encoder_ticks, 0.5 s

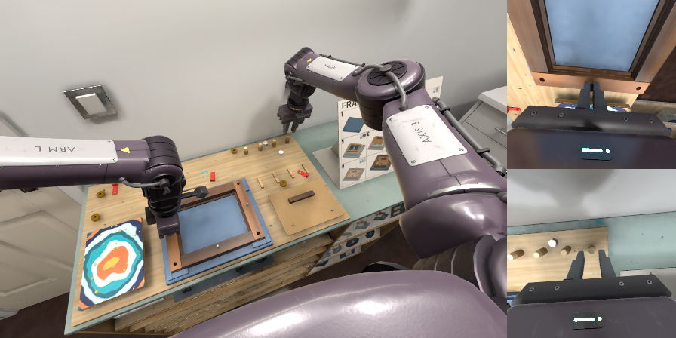R joints 93 29 -122 38 -63 24 106, 672 -379 81, 14 0 -99, 1 -100 0, 26. L joints 106 14 -125 103 -70 7 86, 428 109 67, 0 23 -97, -100 -2 -1, 5. Torso joints 818. Base. Camera 129 -29 632, 58 -22 -78, -35 -94 0
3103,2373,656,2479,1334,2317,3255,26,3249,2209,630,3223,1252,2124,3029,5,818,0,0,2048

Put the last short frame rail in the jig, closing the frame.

3079,2361,656,2454,1350,2320,3253,26,3249,2209,629,3223,1253,2123,3029,0,817,0,0,2048
